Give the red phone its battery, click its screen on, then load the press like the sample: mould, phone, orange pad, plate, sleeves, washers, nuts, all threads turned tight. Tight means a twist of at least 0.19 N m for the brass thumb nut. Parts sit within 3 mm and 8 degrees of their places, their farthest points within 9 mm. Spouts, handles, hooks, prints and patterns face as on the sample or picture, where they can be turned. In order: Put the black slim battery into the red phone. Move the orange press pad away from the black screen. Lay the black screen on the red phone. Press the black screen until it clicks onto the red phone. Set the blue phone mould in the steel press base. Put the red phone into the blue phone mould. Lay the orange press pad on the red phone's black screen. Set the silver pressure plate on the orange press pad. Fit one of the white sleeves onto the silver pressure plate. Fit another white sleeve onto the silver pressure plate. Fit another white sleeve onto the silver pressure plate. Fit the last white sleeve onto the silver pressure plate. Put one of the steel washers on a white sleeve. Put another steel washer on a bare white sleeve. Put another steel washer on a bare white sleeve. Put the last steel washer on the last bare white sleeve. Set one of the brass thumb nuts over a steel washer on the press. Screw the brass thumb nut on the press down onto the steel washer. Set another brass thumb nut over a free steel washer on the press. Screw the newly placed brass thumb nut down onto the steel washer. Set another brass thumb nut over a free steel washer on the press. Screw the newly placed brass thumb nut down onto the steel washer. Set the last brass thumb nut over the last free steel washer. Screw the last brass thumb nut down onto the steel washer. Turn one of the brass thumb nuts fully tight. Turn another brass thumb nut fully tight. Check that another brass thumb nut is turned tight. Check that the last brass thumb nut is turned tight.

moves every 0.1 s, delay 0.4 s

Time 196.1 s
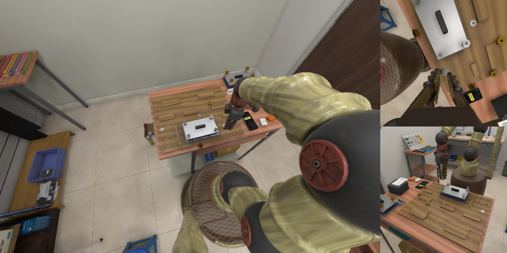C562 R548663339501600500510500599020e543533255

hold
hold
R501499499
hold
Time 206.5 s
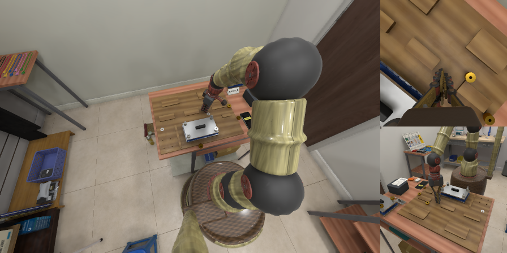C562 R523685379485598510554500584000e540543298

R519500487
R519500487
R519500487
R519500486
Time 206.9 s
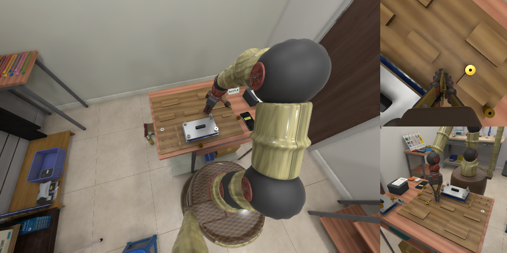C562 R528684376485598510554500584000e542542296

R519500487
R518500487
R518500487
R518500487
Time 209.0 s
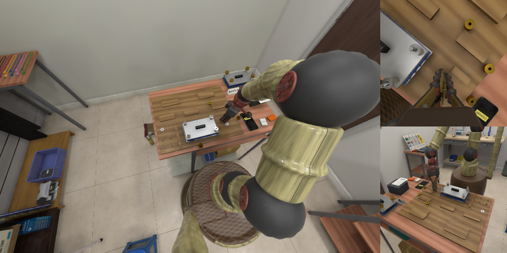C562 R553685360485598510554500584000e549540283

R520500487500499499500
R520500486
R519500487
R516500489
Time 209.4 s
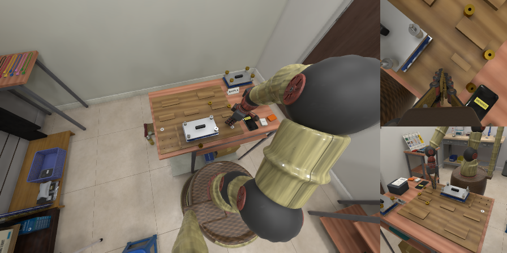C562 R561685354485598510554500584000e551539280

R511500492
R507500495
hold
R502500499
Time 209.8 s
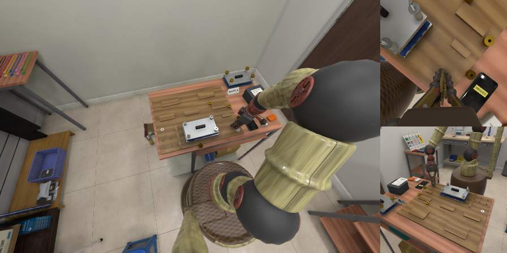C562 R569684349485598510553500585000e552539278

hold
hold
R501500499500500500500
hold
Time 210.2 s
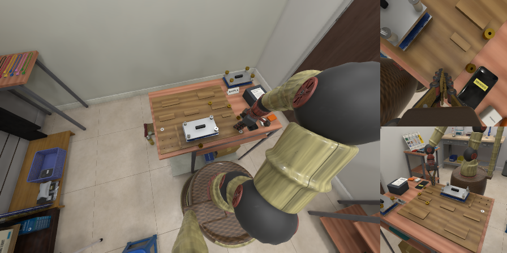C562 R572685347485598510553500585000e553539277

hold
R500500500
hold
hold
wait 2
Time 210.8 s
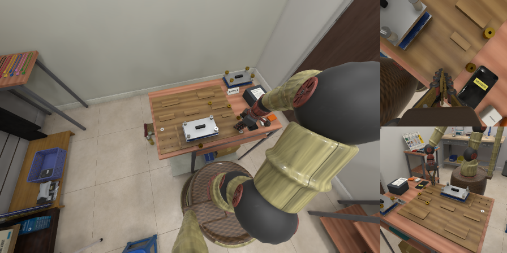C562 R573685347485598509553500585000e553539277

hold
R499500500500499500500
R498500500500498500500
R497500499501494500500
R496500497501491500500
R495500496500488501500
R495500495500487501500
R496500496500490501500
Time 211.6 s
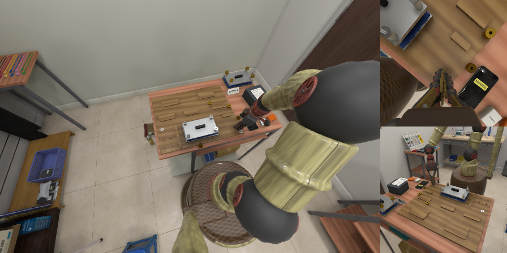C562 R572685347485599509552500585000e553539278

R497500496500493500500
R500500497
R502500496
R506500496500500501500
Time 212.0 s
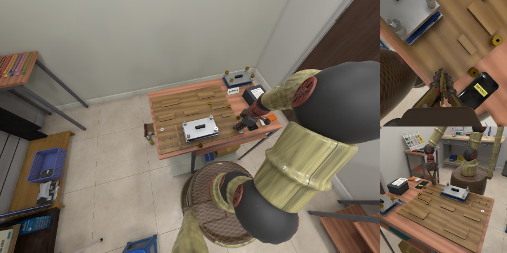C562 R571685346484599507538500592000e553539278

R508500496
R508500496
R507500497
hold
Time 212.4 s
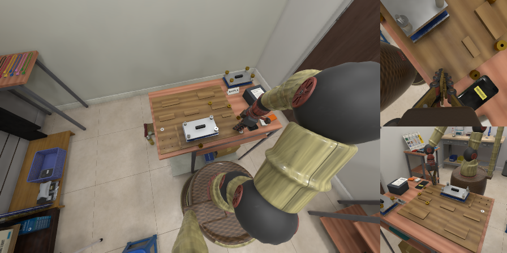C562 R572685345484599506533500595000e553539277

hold
hold
R500499500
R499498500500500499527
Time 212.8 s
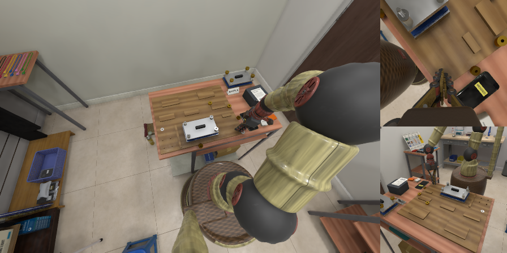C562 R574685344483598506532500595000e554539278

R503495498500498498500
R508492495499495496500
R517490491498490492500
R522490489497487488500
R519493491498488489500
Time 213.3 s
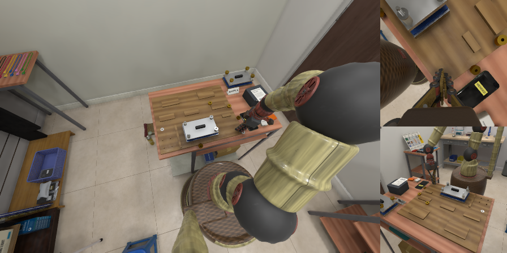C562 R574685344484598505533500595000e554539278

R512497494499492493500
R506499497
hold
R500499499500500499500
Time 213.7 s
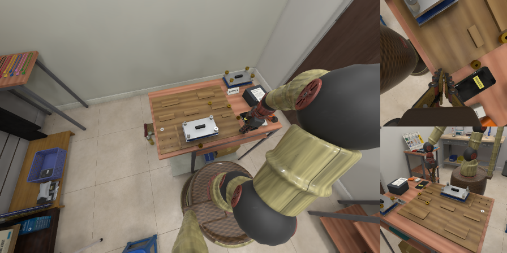C562 R580682341493600502521500598005e552538275

hold
hold
hold
hold
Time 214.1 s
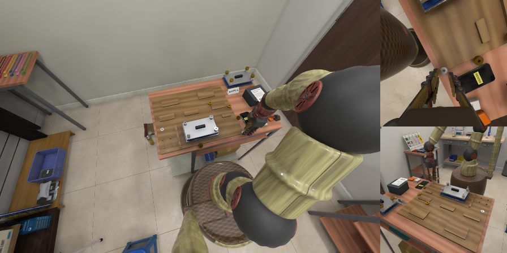C562 R584681340499600500514500599027e552538274

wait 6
R500501499500499500500
R500503500500498500500
R501505500500498500500
R501506500500498500500
R501506499
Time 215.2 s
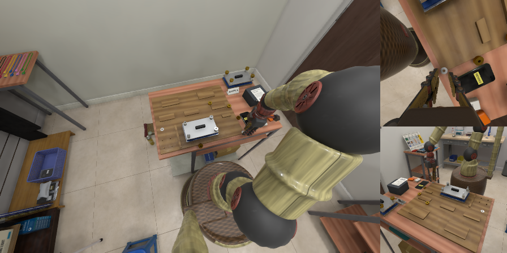C562 R584681340500600500514500599027e551538274

R500504499
R500502499
hold
hold
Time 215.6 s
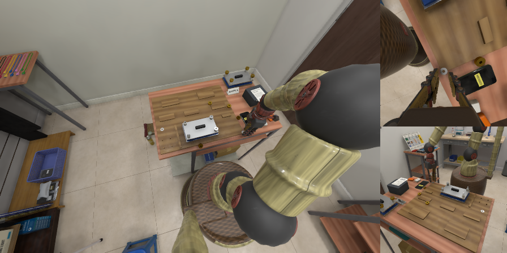C562 R584684340500600500511500599027e552538276

R500498499500500500491
hold
hold
hold
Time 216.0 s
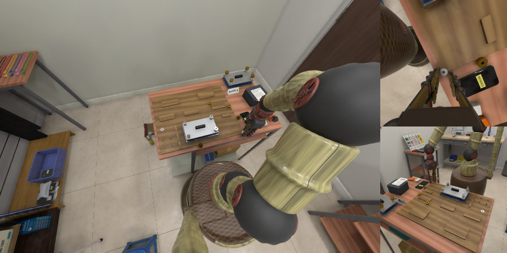C562 R584685340500600500510500599027e553539277

hold
hold
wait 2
R499491499
R499482499
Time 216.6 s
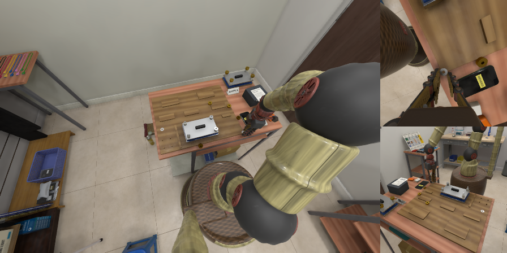C562 R584685340500600500510500599020e553539277

R496466500
R491456500
R478455501
R463462502
R451476503
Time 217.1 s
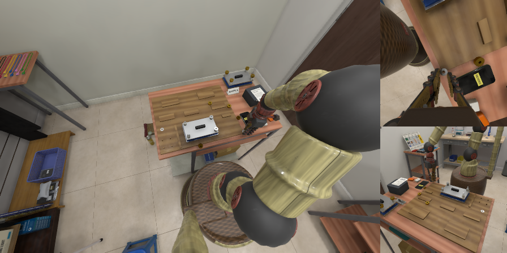C562 R584682340500600500510500599020e552538274

R445488504
R442496504
R442498504
R442499504
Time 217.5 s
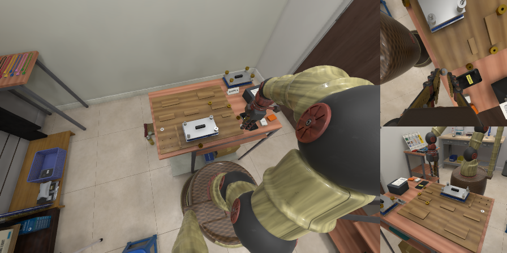C562 R573664341501600500511499599020e545534263

R442500504
R442499505
R442499505
R442499504
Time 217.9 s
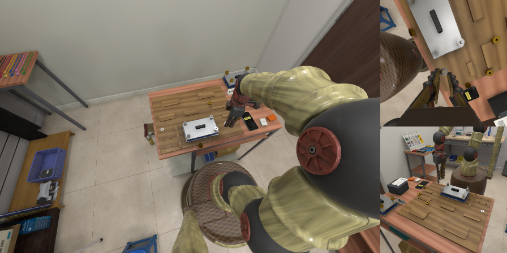C562 R550662343501600500511500599020e543533258

R442499504
R442499504
R443499505
R447499504
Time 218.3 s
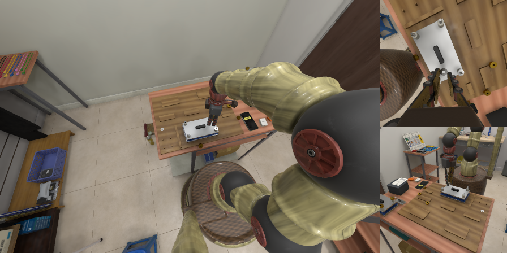C562 R526662345501600500511500599020e543533261

R454500503
R469503501
R483505500
R494504499
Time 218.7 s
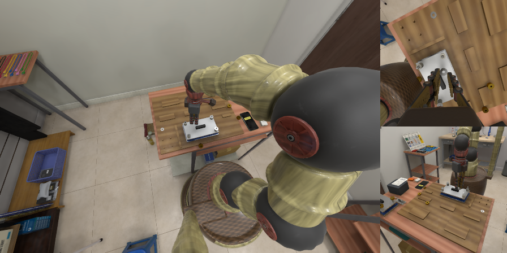C562 R502662347501600500511500599020e539534268

hold
hold
hold
hold
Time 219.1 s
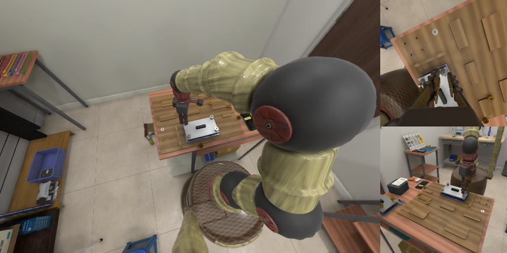C562 R491664348501600500511500599020e534535273

R501499500
R502499500
hold
hold
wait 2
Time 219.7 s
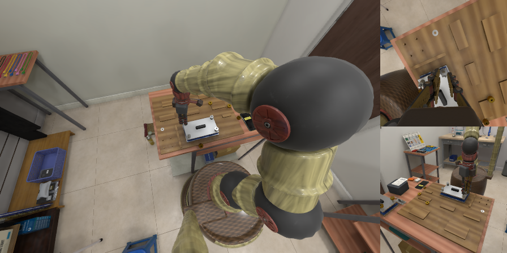C562 R490664348500600500510500599020e534535274

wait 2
R503498499
R506499499
R510500498
R512500497500500499500
R510500498
R506500499
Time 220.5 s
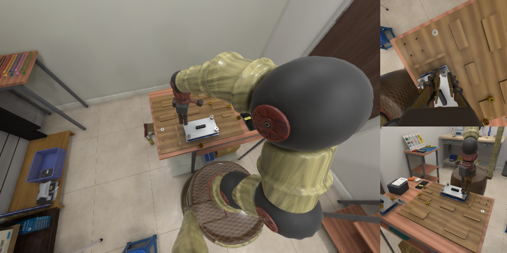C562 R491664348500600500510500599020e534535274

R503501499
R502501499
R501501499
R501502499
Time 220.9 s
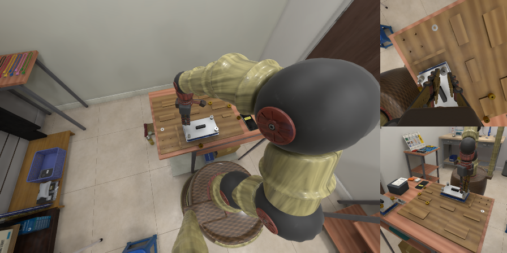C562 R494665347501600500510500599020e535535273

R501504499
R501506499
R501506499
R501504499500500500507
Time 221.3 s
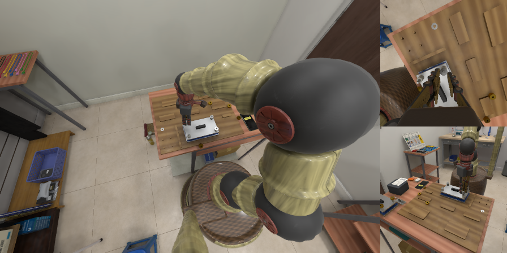C562 R495666347501600500510500599020e535535273

R502502499
hold
hold
hold
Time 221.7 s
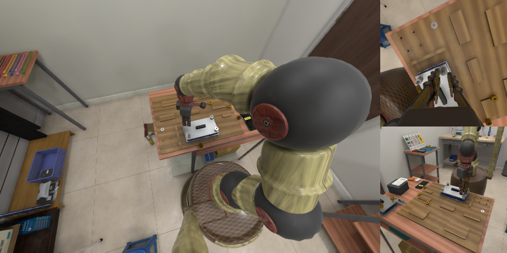C562 R495669347501600500510500599020e534535274

hold
hold
hold
R501491500
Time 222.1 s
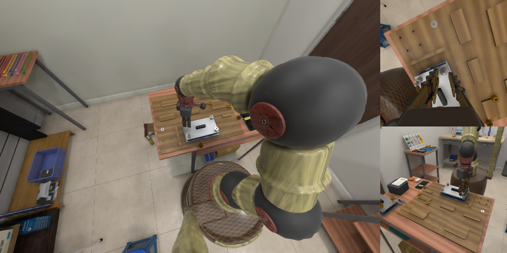C562 R495670347501600500510500599027e534536275

R500483500500501501473
R497478500501503501500
R492480500501506502500
R481491501501514505500
R470503503501522508500
R463512504503528509500
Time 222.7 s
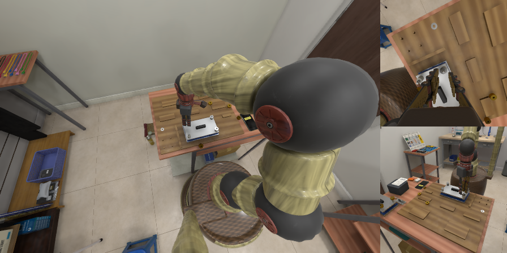C562 R495666347500600500511500599027e535535273

R458514505505532510500
R456513504506534511500
R457513504507533510500
R461512504508531508500
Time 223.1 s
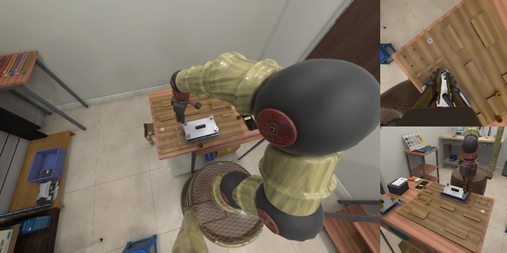C562 R485664348493600503534500594007e535534272

R464511504508528507500
R469512504507523506500
R476514503506518505500
R485517501504512503500
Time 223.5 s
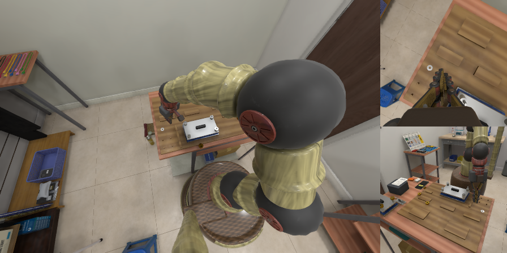C562 R467670351485597517573499568000e530536275

R493517500502506502500
R499513500
hold
hold
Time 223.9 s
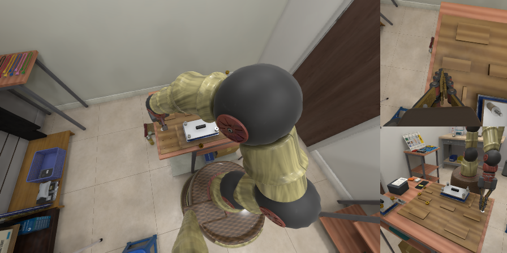C562 R456676352486594530590499543000e523540278

hold
R501499499
hold
hold
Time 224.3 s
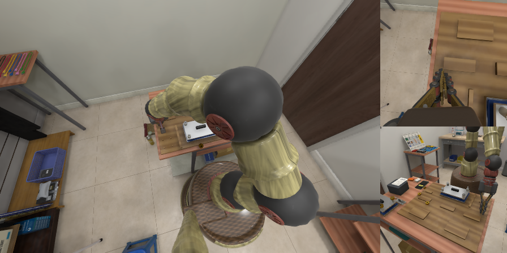C562 R454680352487594531592500540000e520542280

hold
hold
hold
hold
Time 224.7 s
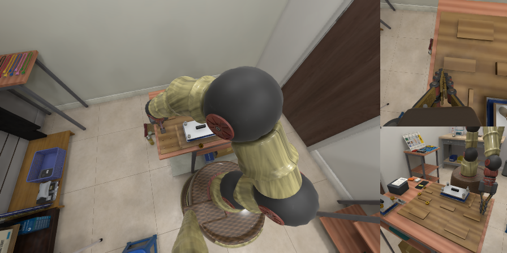C562 R454681352486594531592500540000e519542280

hold
R501500499
R502501500
R502504500
R502505500500501500500
R501505499
R501503499
R502501497
R504499494
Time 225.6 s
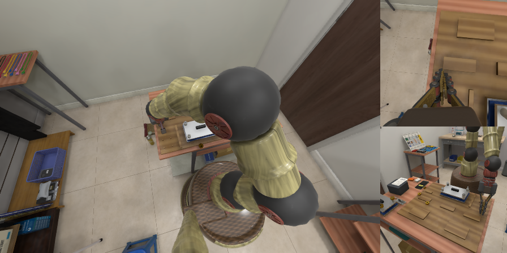C562 R455682353487594531592500540000e519543280

R505499490
R507499485
R508499481
R509499479
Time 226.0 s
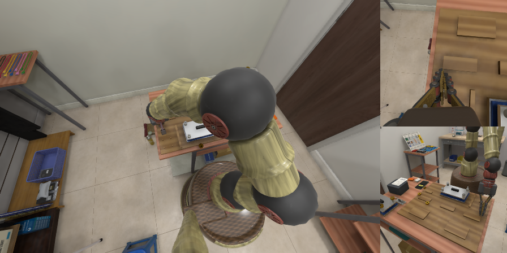C562 R455684352487594531592500539000e518544281

R509499478
R510499478500500500500
R509499478
R509499478
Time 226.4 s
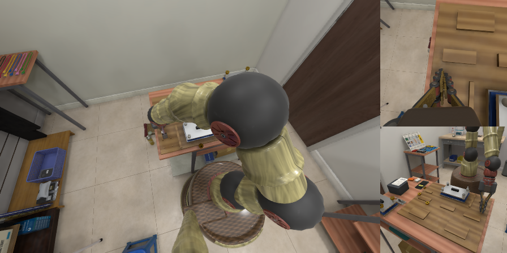C562 R457684346487594532592500539000e521543277

R509499479
R510499479
R510499479
R509499478
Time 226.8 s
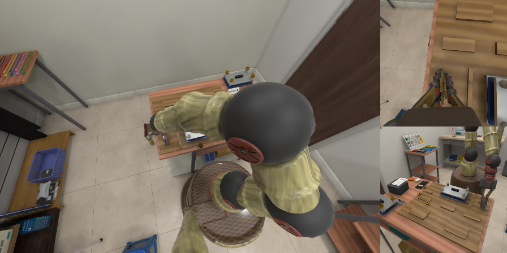C562 R461684337487594532592500539000e525542272

R509499478
R509499479
R508499481
R507499483
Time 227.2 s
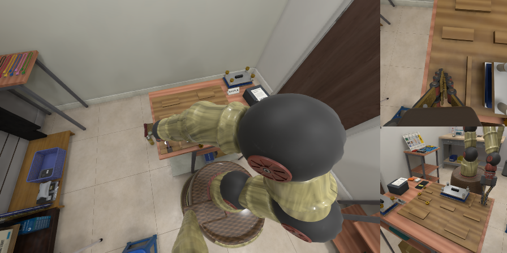C562 R464684329487594532592500539000e530541267

R505499488
R504499492
hold
hold
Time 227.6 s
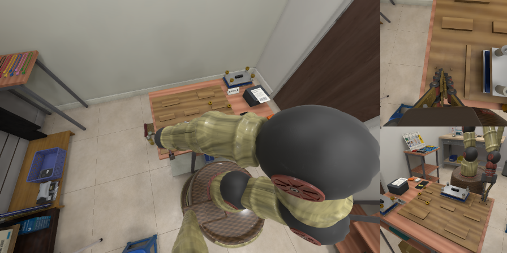C562 R467684321487594532592500539000e536541262

hold
R500499500
R500499500500499500500
R499499500500496500500
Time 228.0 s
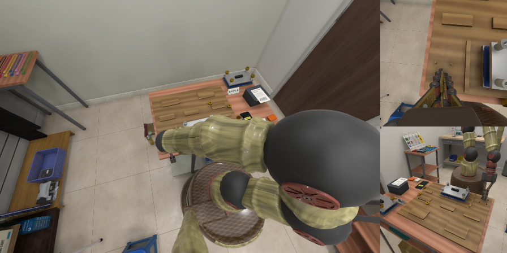C562 R468684318487594532592500539000e538541261

R498499500500493501500
R497499500500491501500
R496499500500491500500
R497499500501492500500
R498499499501495501500
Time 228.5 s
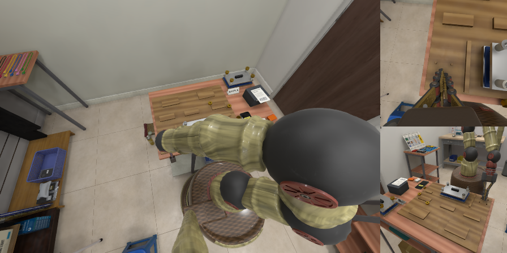C562 R468684319486594531591500541000e537541261

R500499498
R502499497
R503499496500500500500
R503499496
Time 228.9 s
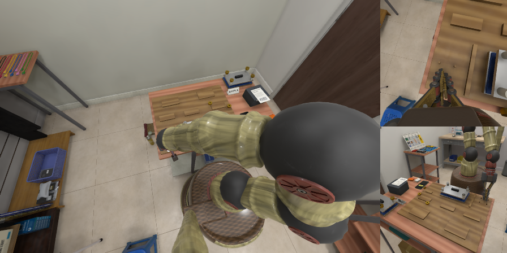C562 R467684318483594529585499552000e536539262

R502499497
hold
hold
hold
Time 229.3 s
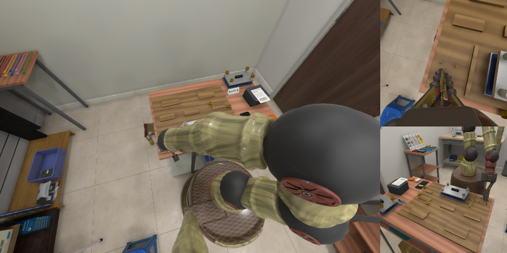C562 R467684318481594529584500554000e537539261

R501498500
R500496501
R500492500
R502490499500502500500
R504492498499510500500
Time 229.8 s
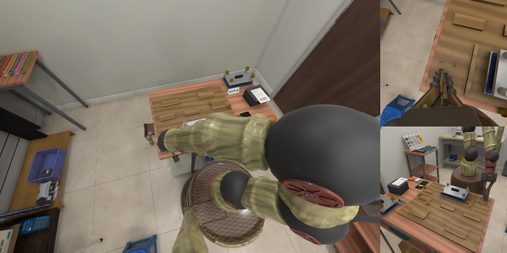C562 R467684317482594529584500554000e538539261

R506495498498520499500
R507498498497527499500
R508499497497531499500
R508499497497533500500
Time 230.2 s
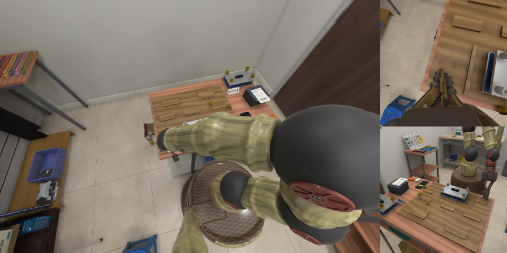C562 R467681317482594529586500552000e539539260

R508498497497534500500
R509498497496534500500
R509499496496533501500
R509499496497533501500
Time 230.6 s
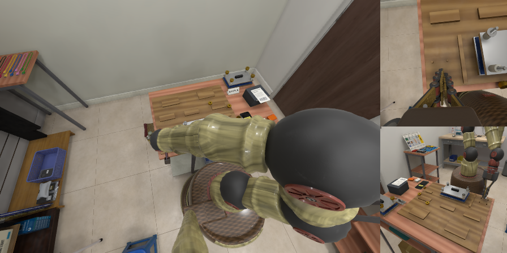C562 R470681317496595530599500514000e538540261

R508499496497533501500
R508499496497533502500
R508499497497533503500
R508498497498533503500
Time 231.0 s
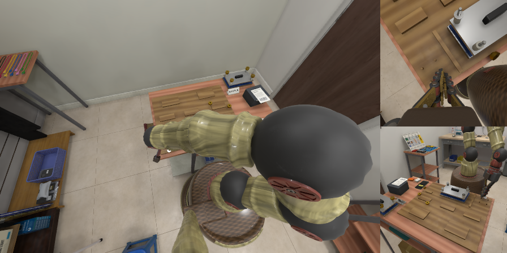C562 R473681315508597524594500467000e534541263

R507498497498530502500
R505501497499522502500
R504504498499512501500
R503504499500505500500
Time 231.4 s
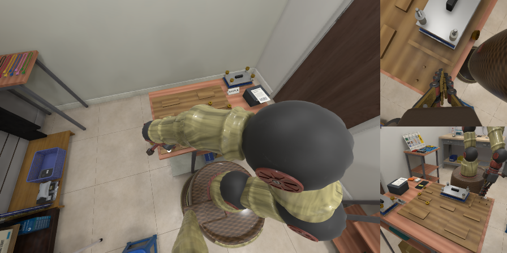C562 R476681314514598514568500427000e532542265

hold
R501499499
hold
R501498499
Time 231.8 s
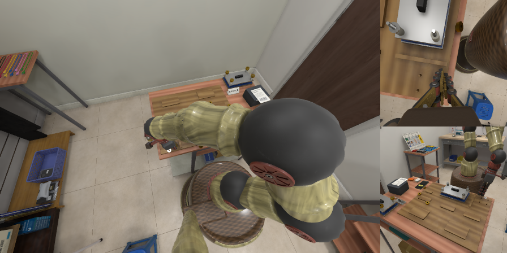C562 R478682313516598508545500411000e531542266

hold
R501499500
R501501499
R501503499
R501504499
